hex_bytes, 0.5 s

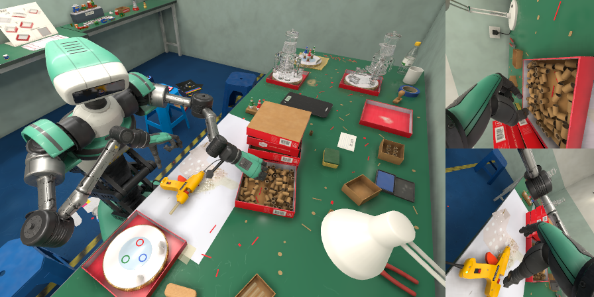R -222 646 635, 33 94 -8, 51 -10 85, 96, tips 15 -12 123, 24 105 124, 6 106 125, -10 40 66, -21 39 59. L 130 699 582, 50 73 46, -68 1 74, 12, tips 15 -27 124, 15 -66 125, 6 -44 74, -10 -40 66, -22 -39 60. Base. Camera 809, -1 70 72, 100 2 0

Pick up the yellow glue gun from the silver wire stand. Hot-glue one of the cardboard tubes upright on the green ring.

5E17E5A367DE7FB80A000800800800800800800800800800800800800800800800800800800800800800DFD800800800800800800800800800800800800800800800800800800
